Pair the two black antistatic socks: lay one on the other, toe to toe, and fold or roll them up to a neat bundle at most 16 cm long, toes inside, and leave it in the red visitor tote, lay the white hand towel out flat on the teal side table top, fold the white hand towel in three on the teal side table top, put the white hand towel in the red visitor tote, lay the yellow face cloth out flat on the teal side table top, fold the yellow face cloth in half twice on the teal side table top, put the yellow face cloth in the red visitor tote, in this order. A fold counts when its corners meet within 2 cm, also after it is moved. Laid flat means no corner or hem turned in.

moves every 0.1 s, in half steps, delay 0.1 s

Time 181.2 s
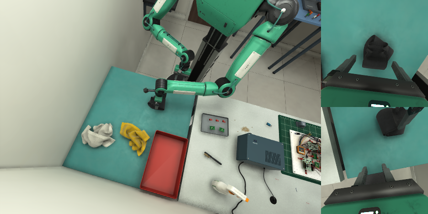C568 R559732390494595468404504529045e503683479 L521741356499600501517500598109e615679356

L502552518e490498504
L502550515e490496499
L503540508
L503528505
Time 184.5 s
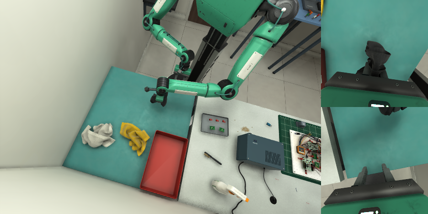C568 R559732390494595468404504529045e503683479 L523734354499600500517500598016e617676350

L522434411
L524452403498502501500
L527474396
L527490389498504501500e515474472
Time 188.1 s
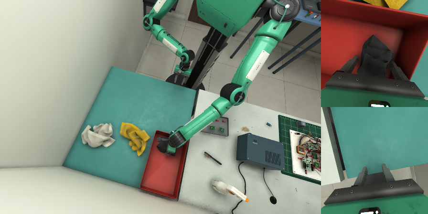C568 R560732390494595468404504529045e503683479 L540750278490599493524509597096e614660336

hold
hold
hold
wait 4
L502480503
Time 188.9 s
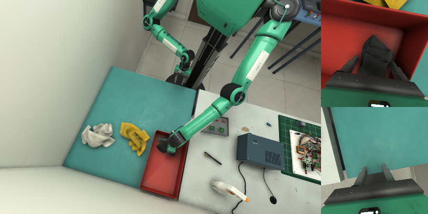C568 R560732390494595468404504529045e503683479 L540750278490599494524509597096e614660336

L502458503e518502491
L504426502
R498498501 L502402503
R490490495500504500500 L498392504502492499500
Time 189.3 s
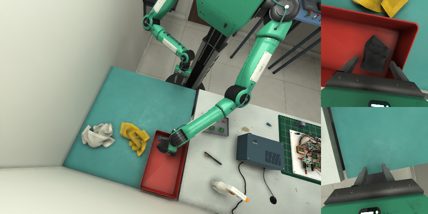C568 R560732390494595468404504529045e503683479 L540736278490599493524509597096e623659331

R479482485501508502500 L492398505503484501494
R459468469502514503500 L484416508506472501500
R441456454502520503497 L483434511507458500495
R428448446502524503500e482476457 L476446515507450500500
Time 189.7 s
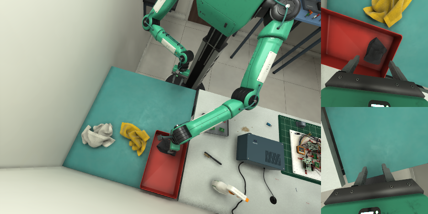C568 R551726383489595470408501538042e502682474 L538718279491599495503506600085e625655328

R425444443500524504500e482472452 L475450513507448500496e468494506
R425442443500524504500e485472453 L475450513508448502500
R426444445499526506500e489474452 L476450515508446502495
R426442442499526506500e490472450 L476448515507446500500
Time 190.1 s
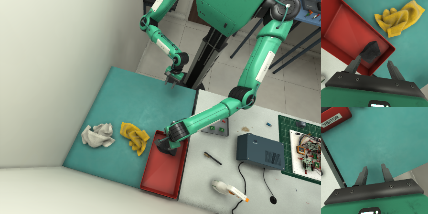C568 R537716372482595473415499553042e499677467 L533709281492600497469500595076e621654328

R426442442499524506497e491468447 L476450515507448500495
R425442443499524506500 L475450513507448500500
R425444443497524507500 L475450513506446499495
R425442443495524508500 L476450515506446499500
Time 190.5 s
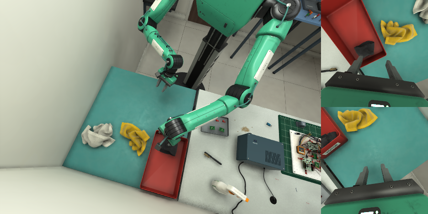C568 R518702357473593477428496569039e497669454 L527697284493600499431496572066e613650329

R425442443495524508500 L476450515506446499495
R426442442495524508500e495452442 L476450515506446499500
R426442442495524508497 L476450515506446499496
R426440442495524508500 L475450513506448499500
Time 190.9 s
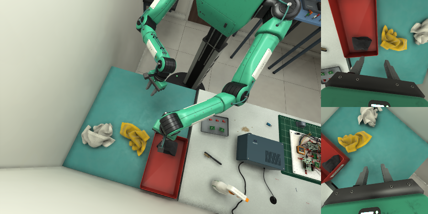C568 R504692346465591480440494580039e496662445 L522688286494600501410494543057e608647330

R426442445495524508500 L476450515506448499495e464464499
R426442445494524509500 L476450515505446497500e467458497
R426440442492524510500 L478448514505446497495e467454497
R426440442492522510500 L476448515505446497500e463456502
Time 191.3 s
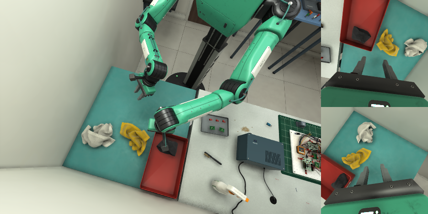C568 R487680333457589484456494590036e496651434 L517678288495600503400495504047e602641329

R427442444492522510497 L478450514505446497496
R430444447491522508500 L478452514505448497500
R433446450491520508500 L480454513505452497500e467454504
R451460462493514507500 L484464512503464498500
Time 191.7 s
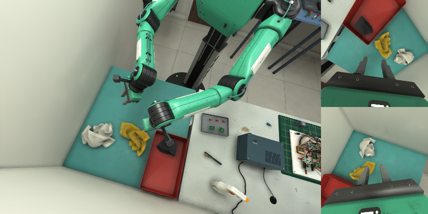C568 R472668320449585488472497596033e500637421 L511668290496600505406498465043e596634330

R470472479494508506500 L492476510503478498500
R486486492498504504500 L497488507502490499500
L500494504500496500497
L500498504500500500497
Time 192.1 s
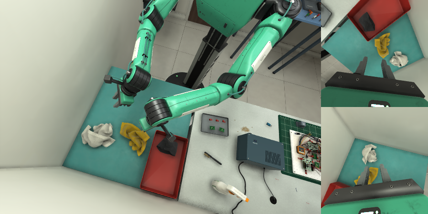C568 R465663315446583489478499598033e504628414 L509664291497600507412500452040e593629330

R502498503 L502498503500500500500
hold
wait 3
L500498504
R500498507
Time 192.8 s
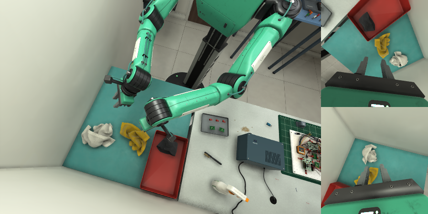C568 R466663315446583489478499598033e504628415 L510664291497600507412500452040e593629330

L501498506
hold
hold
hold
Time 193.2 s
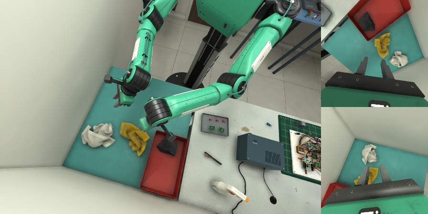C568 R465663316446583489478499598033e504628415 L509664292497600507412500452040e593629330

B503497500
L502498503 B511488500
B521476500
B529466500
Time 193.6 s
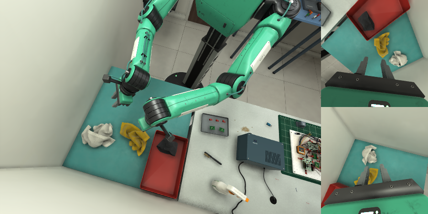C568 R463662315445583489478499598033e501628415 L507663291496600507412500452040e590629330

B534461500
B534461500
B528468500
B519478500
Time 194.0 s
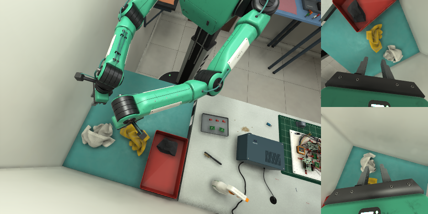C568 R435665317446584489478499598033e476628416 L479665293498600507412501452040e565629331

B509490501
R518490503 B507496501
B514493500
B525486500
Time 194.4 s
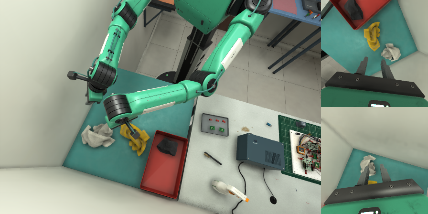C568 R434662316445583488478499597033e470629415 L478663292496600506413499451040e560629330

B534480500
B539477500
B539477500
B535480501
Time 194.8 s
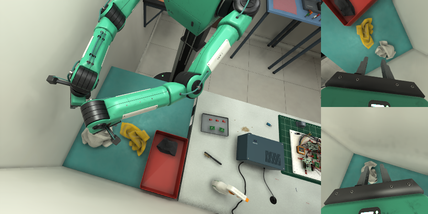C568 R415664311446583489478499598033e458628411 L459665287497600507413501452040e546628327

B528485501
B518490501
B507496500
hold
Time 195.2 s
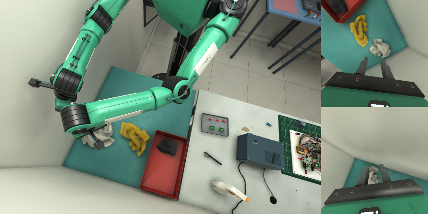C568 R405663307446583488478499597033e443629407 L449664283497600507413500451040e534630322

hold
hold
hold
hold
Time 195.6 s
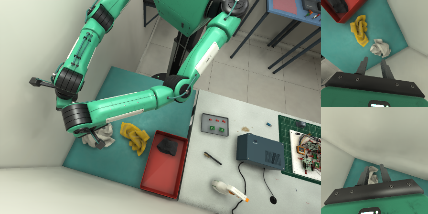C568 R406663308445583489478499598033e444628407 L450664284496600507413500451040e534629322

hold
hold
hold
hold
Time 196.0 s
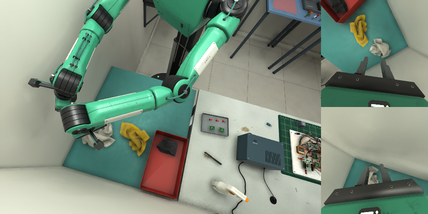C568 R406663307446583489478499597033e444628407 L450664283497600507413500451040e533629322

hold
R500504504 L500504504
R500512504e507508493 L500512504e490506504
R500522504e507518493 L502520503e490518504
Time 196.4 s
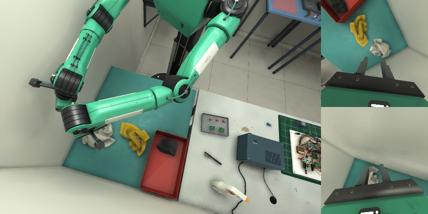C568 R406665307446583489478499597033e444630407 L450665284497600507413500451040e533630322

R500530504e507528493 L502530503e490526504
R502536503e507532493 L502538503e490530504
R502546503e507538493 L502546503e492536505
R500548504e507538493 L502546503e492538505
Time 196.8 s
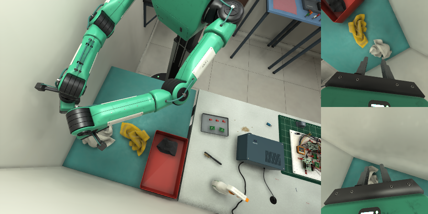C568 R406673307446583489478499597033e444638407 L450674283497600507413500451040e534639322

R500542504e507536493 L500542504e490534504
R500536504e506534494 L500538504e490532504
R500536504e506534494 L502536503e490534504
R500538504e506536494 L502538503e490534504
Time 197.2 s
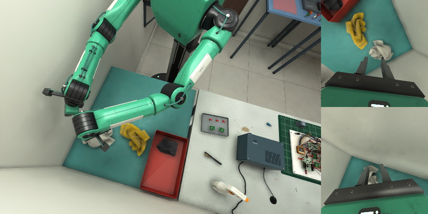C568 R406682307446583489478499597033e444645407 L450682283497600507413500451040e534645322

R500540504e507538493 L500540504e490536504
R500542504e507540493 L502542503e490538504
R502542503e507538493 L502542503e490538504
R503542505e506538494 L500542504e490536504
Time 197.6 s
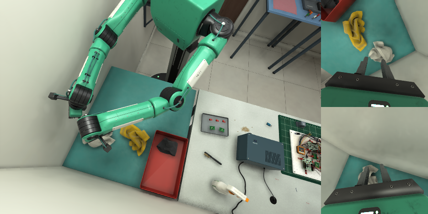C568 R406692307446583489478499597033e444656407 L450693283497600507413500451040e533657322

R502542503e506538494 L500542504e490536504
R500542504e507540493 L502542503e492538503
R500542504e507540493 L502542503e492538503
R500542504e506538494 L502540503e490536504
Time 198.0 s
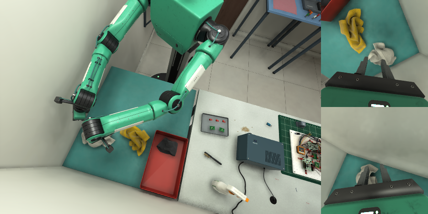C568 R406702307446583489478499597033e444666407 L450703283497600507413500451040e534667322

R500540504e506536494 L500538504e490536504
R500540504e506538494 L500540504e490538504
R502542503e507540493 L502542503e490538504
R502540503e507538493 L502542503e492538503
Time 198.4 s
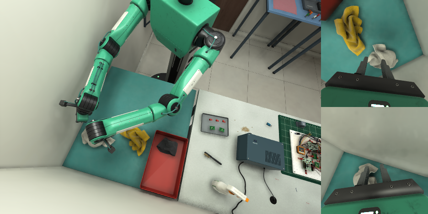C568 R406710307446583489478499597033e444673407 L450711284497600507413500451040e533674322

R502540503e506538494 L502540503e492536503
R500540504e506538494 L502540503e490536504
R500538504e506536494 L502538503e490534504
R500534504e506534494 L500534504e490532504
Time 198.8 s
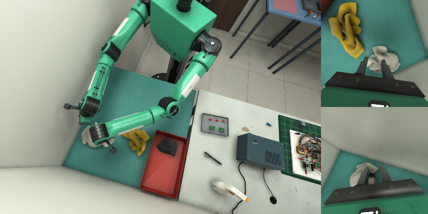C568 R406721307446583489478499597033e444685407 L450721284497600507413500451040e533685322

R500524504e505530492 L502524503e489528502
R500514504e505518492 L502514503e492518503
hold
hold
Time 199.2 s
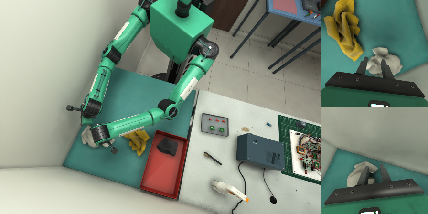C568 R406725307446583489478499597033e444690407 L450725284497600507413500451040e533691322

R502500503
hold
hold
R499512506 L499514503
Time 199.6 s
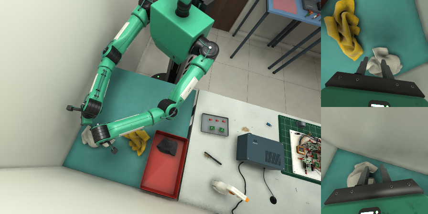C568 R406725307446583489478499597033e444690407 L450725284497600507413500451040e533690322

R497530507500498500500 L499530506497498499500
R494552509499494498500 L497550507
R492564510499494498500 L495562508497496499500
R494558509499496498500 L495556508
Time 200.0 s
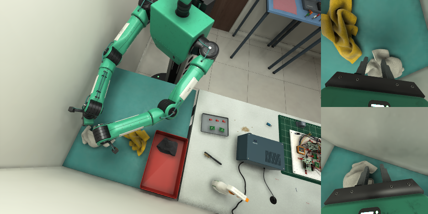C568 R405733308447584487475499597033e444693408 L449734284497600505413500450040e533693323

R496538505497496499500 L497538507497498499500
R499518506 L500518504
hold
hold
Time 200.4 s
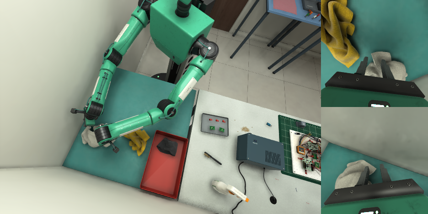C568 R404741309447584485473500596033e443698410 L449741285497600504414500449040e533697325

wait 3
R501498502
L501496502
R501496502
hold
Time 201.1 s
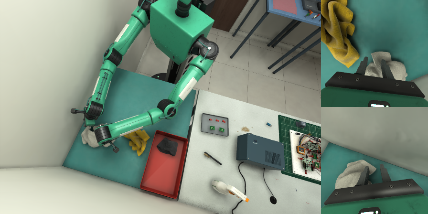C568 R404741309447584485473500596033e444698410 L449741284497600504414500449040e533696325

hold
R502498503
R501504502 L502504503
R500516500500498500500 L500516504
R497534499501496502500 L500534504
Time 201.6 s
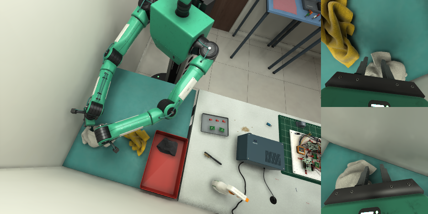C568 R404741308447584485473500596033e444698410 L449741284497600504414500449040e533697325

R496552498501496502500 L499552506503500501500
R494558499 L500558504
R497548499498496501500 L499548503
R499532503 L500532504
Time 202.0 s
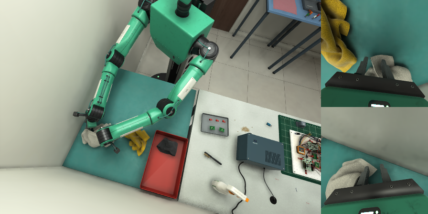C568 R403751307447583485471499596033e447700408 L448751285497600506414501449040e532699327

R500518504 L500518504
R500508504 L502508503
hold
R500508504
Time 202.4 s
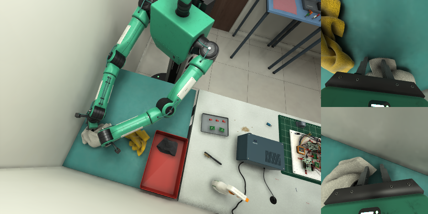C568 R403755307447583482469501595033e449701408 L448756285497600505414500449040e531700328

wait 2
R501508502502500499492 L498504501502498499491
R502508499502500499484 L494504499502498499481
R502508496 L493504497
R502508499502502499493 L493504497499500498490
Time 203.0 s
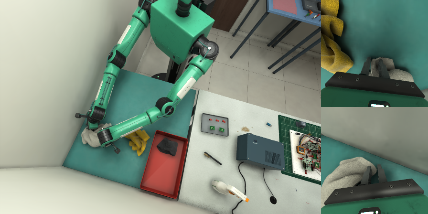C568 R403755306447583482469501595016e450700407 L447756284496600505414500448020e529698329

R502508496 L493504497
R503508498502500499495 L493504497502500499495
R504508495 L493504497502500499495
R503508498 L492504498
